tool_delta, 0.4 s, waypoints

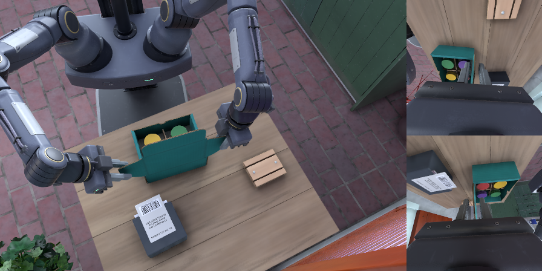R -173 900 286, 61 77 21, -33 0 94, 25. L 91 899 375, -22 97 -8, 33 0 -95, 21. Base. Camera 1073, 4 92 40, 100 -4 0

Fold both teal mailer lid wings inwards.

R500500500500500500475 L498500499500500500479 B500500500
